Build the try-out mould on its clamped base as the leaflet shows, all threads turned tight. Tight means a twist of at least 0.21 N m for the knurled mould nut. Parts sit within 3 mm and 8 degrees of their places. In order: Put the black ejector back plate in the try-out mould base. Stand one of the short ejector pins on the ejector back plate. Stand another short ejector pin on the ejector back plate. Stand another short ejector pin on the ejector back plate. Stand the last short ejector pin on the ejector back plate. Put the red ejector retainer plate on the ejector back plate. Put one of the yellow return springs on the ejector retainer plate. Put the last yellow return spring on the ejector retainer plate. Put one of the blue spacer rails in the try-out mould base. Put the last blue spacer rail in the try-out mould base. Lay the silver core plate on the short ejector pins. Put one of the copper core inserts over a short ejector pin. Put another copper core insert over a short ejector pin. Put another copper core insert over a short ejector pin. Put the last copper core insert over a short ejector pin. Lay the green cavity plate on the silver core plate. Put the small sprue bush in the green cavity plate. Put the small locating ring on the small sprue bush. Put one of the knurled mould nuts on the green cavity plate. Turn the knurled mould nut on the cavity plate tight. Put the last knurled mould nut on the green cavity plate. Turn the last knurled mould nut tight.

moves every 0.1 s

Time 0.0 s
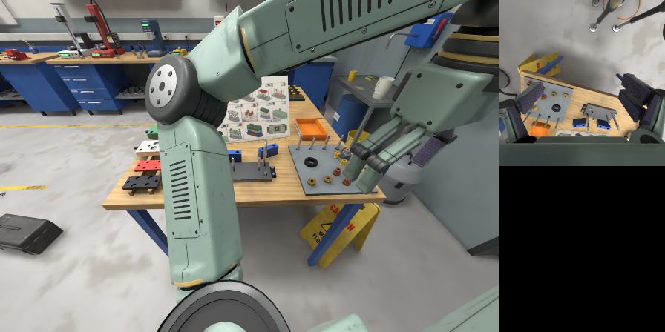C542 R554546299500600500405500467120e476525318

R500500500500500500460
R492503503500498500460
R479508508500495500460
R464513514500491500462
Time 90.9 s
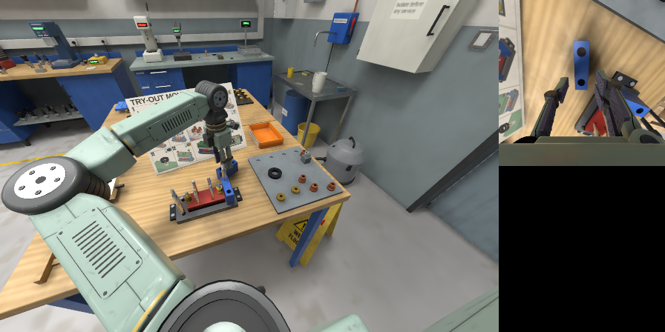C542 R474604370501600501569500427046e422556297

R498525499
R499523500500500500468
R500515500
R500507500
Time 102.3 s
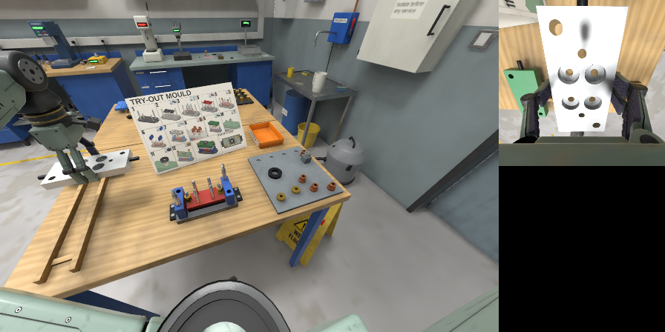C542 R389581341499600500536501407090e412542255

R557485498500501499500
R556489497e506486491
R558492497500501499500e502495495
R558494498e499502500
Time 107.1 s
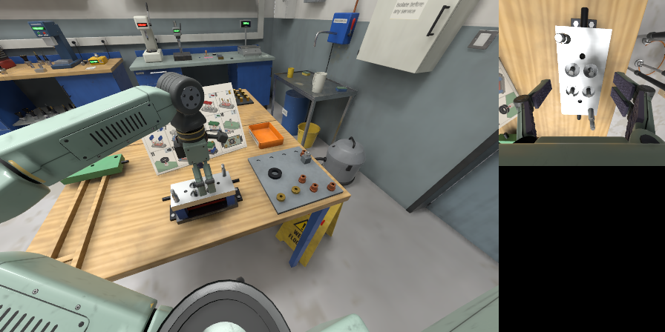C542 R467588339500600500540500408100e414542267

R544476512500479500460e517490539
R552487515500476500460e519495546
R555494516500474499460e523499550
R555497515500474499460e525500549
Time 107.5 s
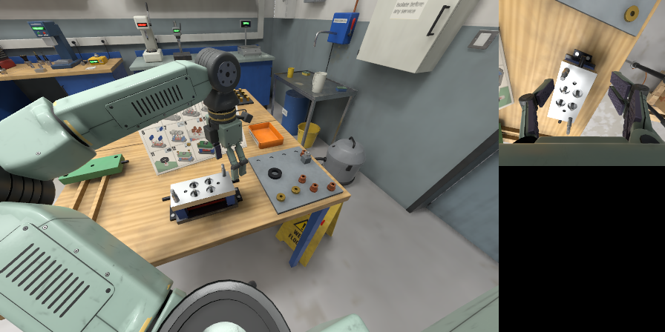C542 R487581344500600500567500426088e422539285

R555500515500474499460e528501547
R556502516500474500460e532504548
R555504515500474500465e535502543
R555505515501474499500e537504540
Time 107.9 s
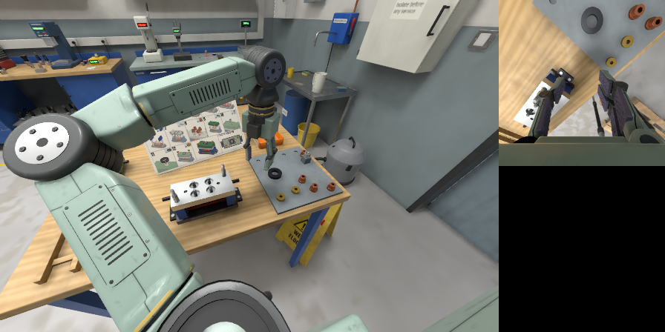C542 R510582351499600499590500455053e435539304

R556507515501473499500e540502537
R555511516501474499500e541504534
R553516516501474500500e542508533
R549523514501476500500e538511528
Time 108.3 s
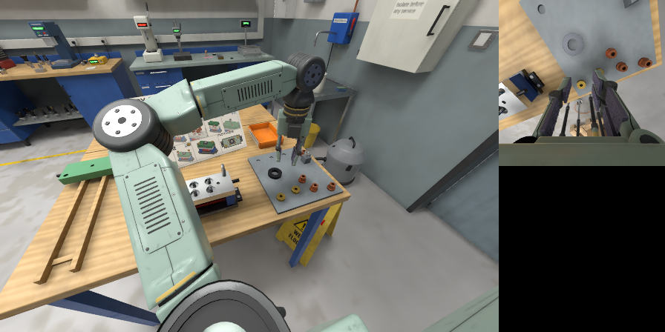C542 R532586357499600500600501491036e452541319

R546529513500478499500
R538532511501482499500
R529533509501486499500
R518531506501490499500
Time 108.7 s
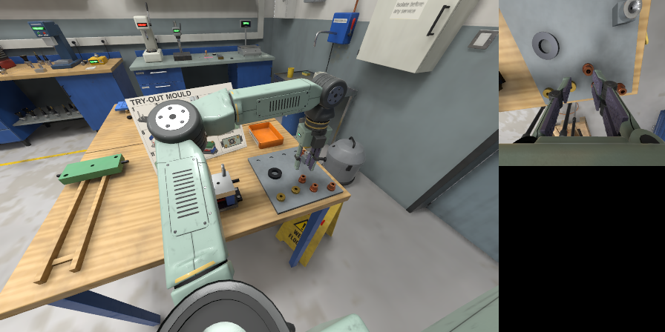C542 R549598361499600500598501518036e466545327

R510525504500494499500
R504514502
hold
hold
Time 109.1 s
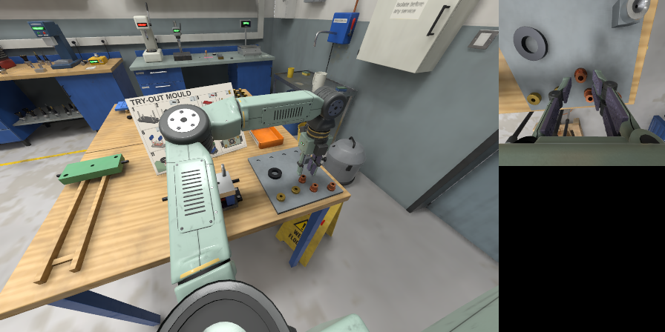C542 R552605362500600500597500523036e468547329

R498507499
R497515498
R497520498
R499519499500500500479
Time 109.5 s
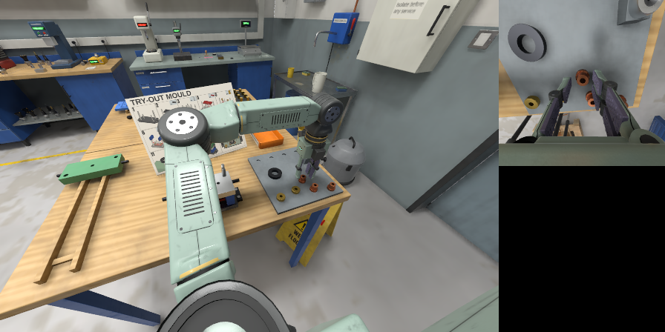C542 R551610362500600500597500523036e466549329

R500512500
R500506500
hold
hold
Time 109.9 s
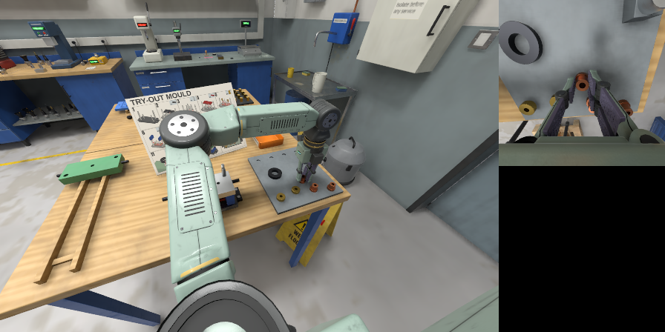C542 R551613362500600500597500523020e466551330

hold
R497487499
R492474497500500500495
R479467493
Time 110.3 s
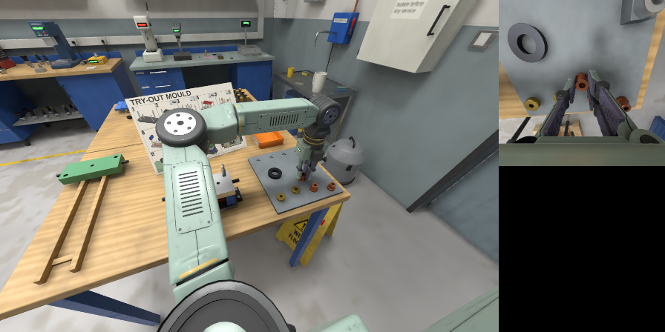C542 R549608361500600500597500523019e465548328

R465469488e467495484
R453474485500500500500e457506482
R447481483e454507477
R444485482e453502471
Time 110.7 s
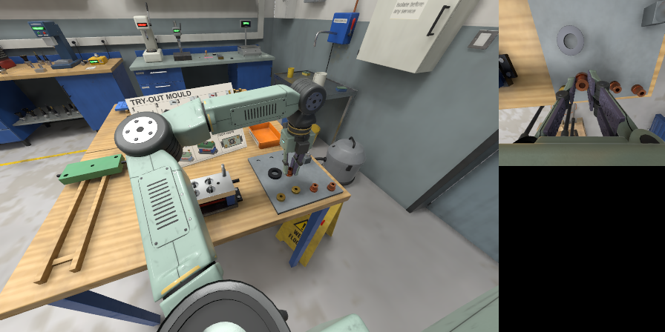C542 R532597356501600501597499523019e449548320

R444487482499499501500e456500467
R444487482e457501464
R443488481e459497458
R444488482e463496455
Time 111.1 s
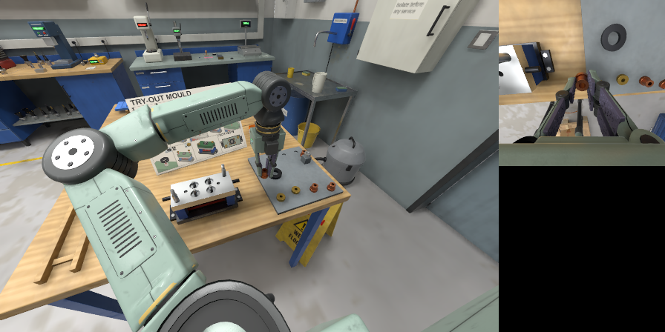C542 R509592348500600501597499524019e431548305

R444489481e465501454
R443488481e468507455
R444488482e471509456
R443489482499499500500e475504452
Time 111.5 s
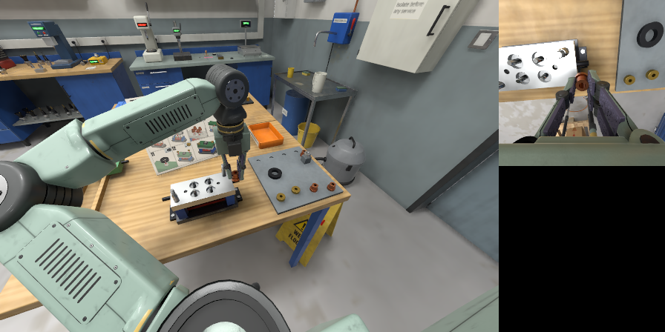C542 R486587340501600501597499524019e417550286

R446491483e482493447
R450494484e487490448
R454497485500500501500
R463505488
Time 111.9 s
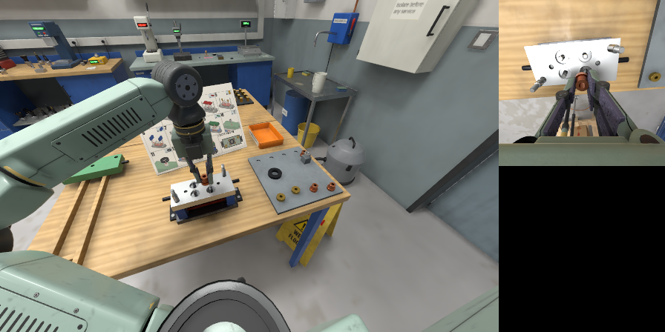C542 R465585334501600500597499525019e411549266

R473511491e494505475
R486509496e499498485
hold
hold
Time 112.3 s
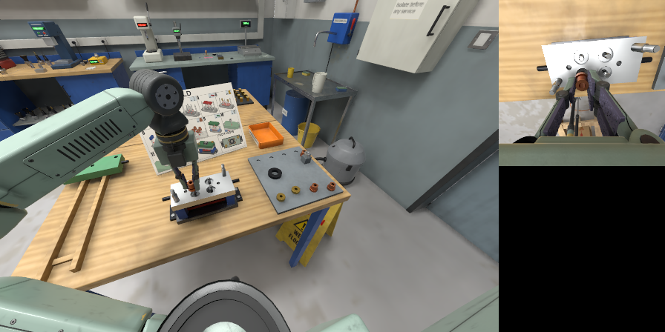C542 R458588332500600500597500525019e409550259

hold
R501503500
R501506500500499500500
R501508500
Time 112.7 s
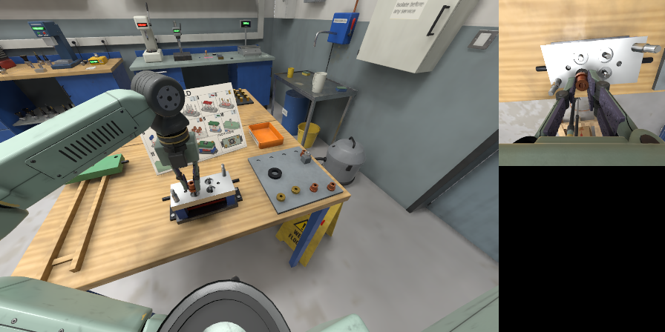C542 R458589332500600500597500525019e409550259

R500508500
R500512500
R500515500
R500515500
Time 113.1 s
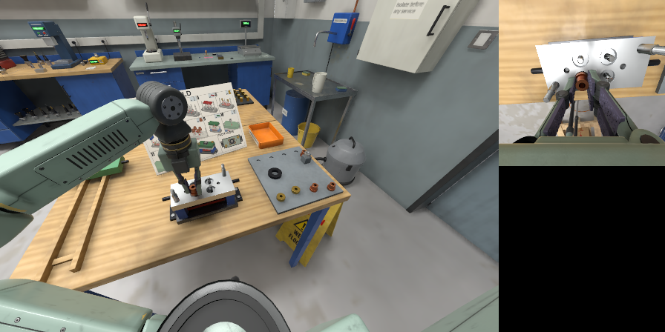C542 R458594332500600500597500526019e408552259

R500510500
R500505500
hold
hold
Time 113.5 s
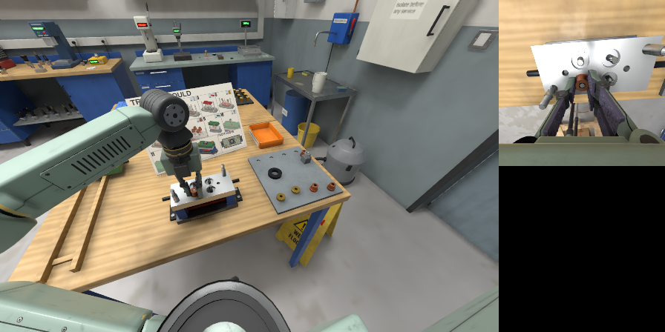C542 R458596332500600500597500526019e408553258

R500501500499500500510
R500501500499500500507
hold
hold
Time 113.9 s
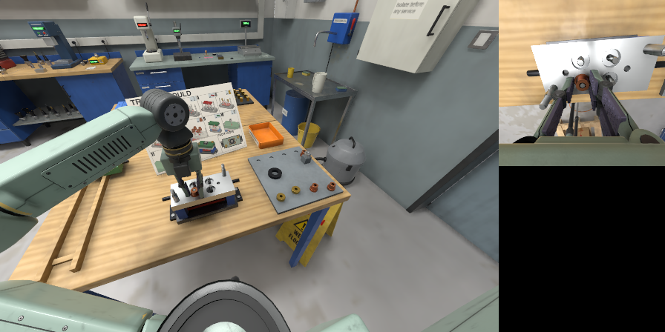C542 R458596332500600500597500526026e408553259

R500494500
R500483500
R510475502
R528477505
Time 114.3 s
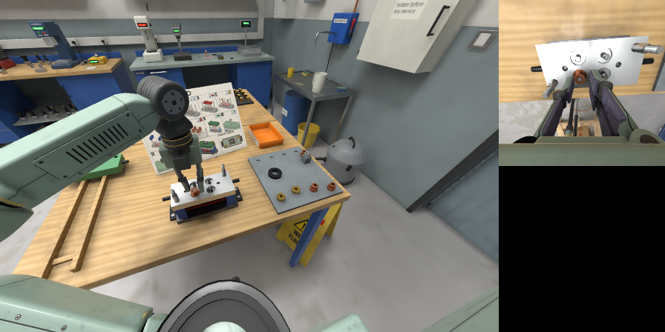C542 R461589332500600500597500526027e409550260

R544486509501500500510
R551496510
R555502510
R556506511e520489545
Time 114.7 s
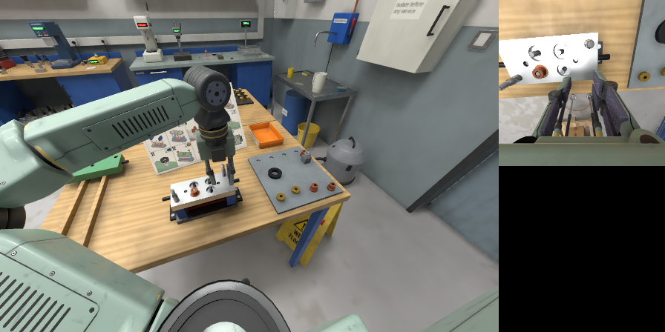C542 R482588336499600500597500526036e416542273

R555508511e520504552
R556509511e524505553
R557509511e528508553
R557508511e532507551
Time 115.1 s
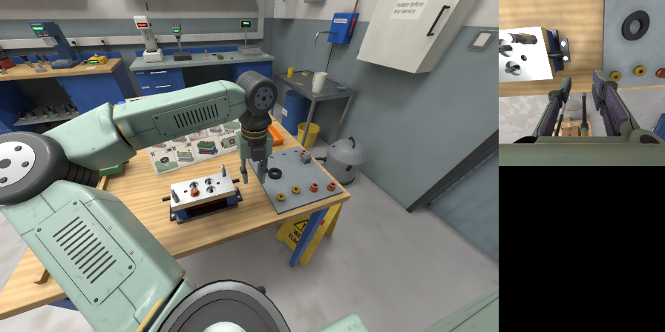C542 R506591341499600500597501526037e426542295

R556508511e536504546
R556508512e539500542
R556508511e541510543
R556508511e543512540
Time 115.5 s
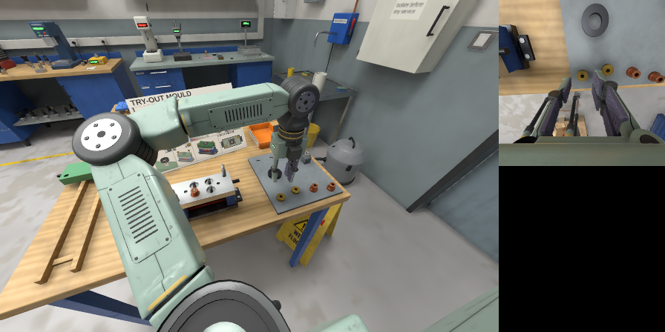C542 R529595345500600500597500526037e442544314

R555509511500499499500e545507533
R553509511
R550511509
R544513509
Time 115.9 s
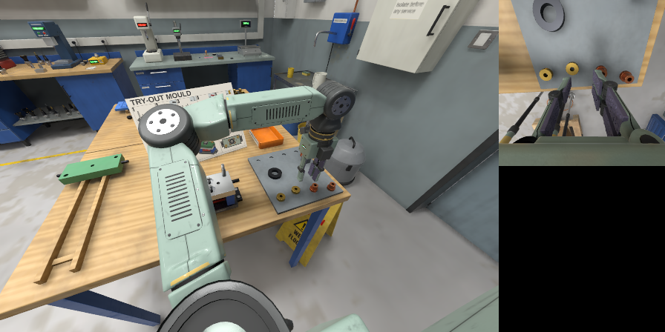C542 R550599349500600500596501527037e461546326

R536516508
R526518506
R515515504
R506508502
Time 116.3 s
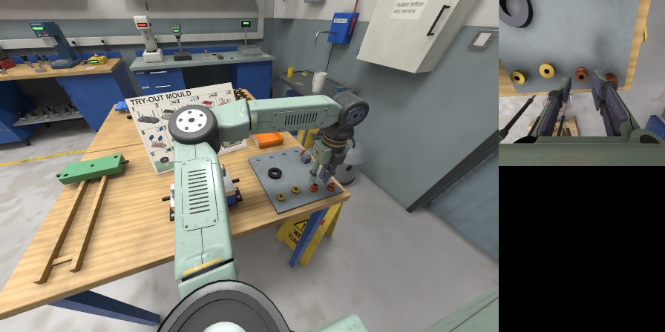C542 R560605351500600500596500527037e472548330

hold
R499500500
hold
R499504500
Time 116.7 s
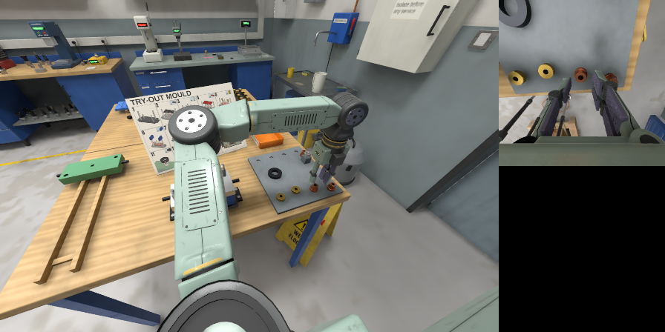C542 R560605351500600500596500527037e472549330

R498511500
R497517499
R498519499
R499516499500500500479
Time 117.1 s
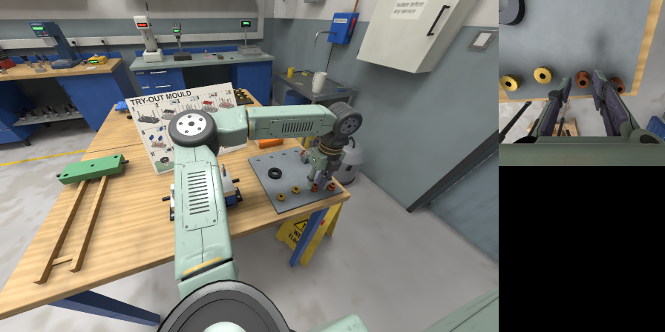C542 R559612351500600500596500527036e470551331

R500508500
R500503500
hold
hold
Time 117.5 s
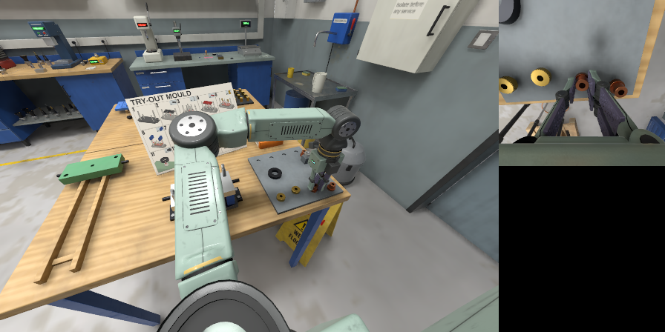C542 R559613351500600500596500527020e470552331

R500500500
hold
R500500500500500500495
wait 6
R500501500
hold
hold
R499489499
R496476499
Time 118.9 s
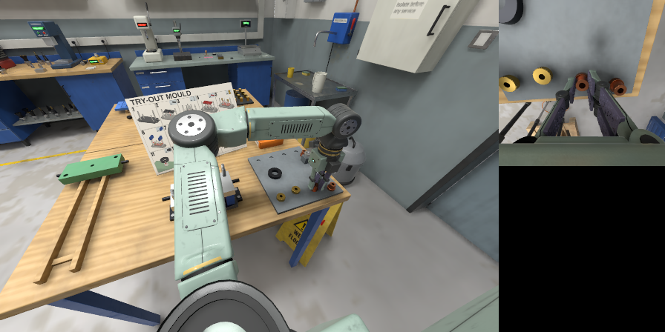C542 R559610351500600500596500527019e470551331

R487465499e490487492
R476461498e481487489
R464465497
R455472495
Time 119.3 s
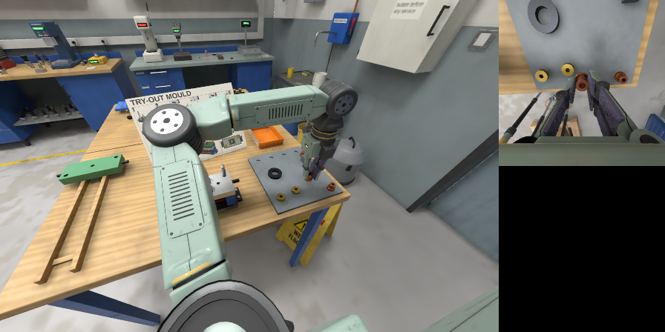C542 R547596350501600501596499527019e462546326

R449481494
R447485494499501501500
R445488494
R444489495
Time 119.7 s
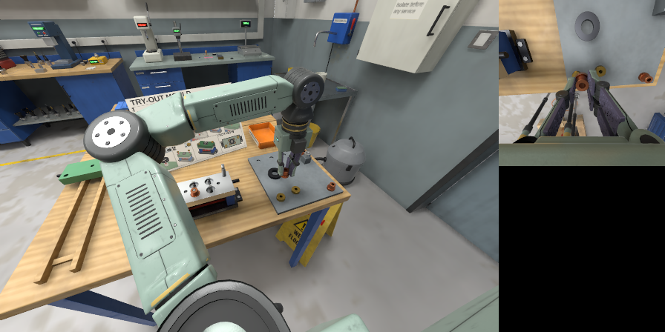C542 R526590347501600500597499526019e445545316

R444490495e460508470
R445490494e462510469
R444490494e465510467
R445490494e469507466
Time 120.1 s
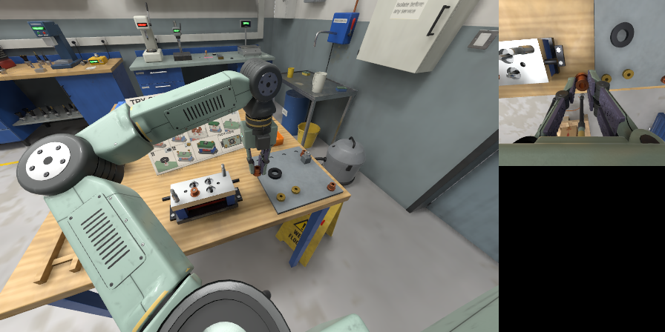C542 R503585345501600500597499526019e429548303

R445490495e471500460
R445490495e475493456
R446489494
R447490494e482496459
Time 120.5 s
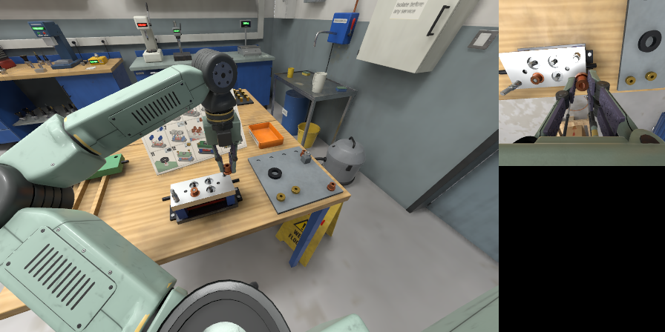C542 R481581342501600500597499526019e418548286

R447494495e485494459
R450497495e487499464
R456504495500501501500e489504470
R462511497e493498471
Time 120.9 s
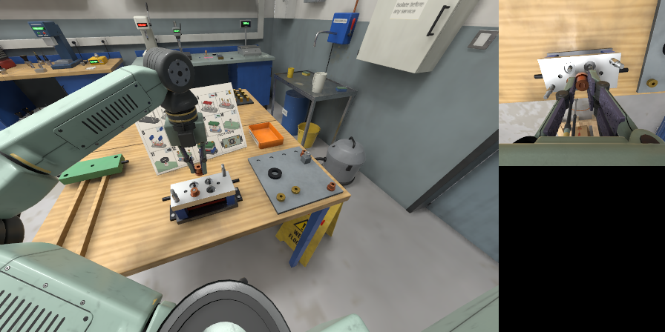C542 R461582340500600500597500525019e412548271

R475518498e495499478
R486519498
R494514499
hold
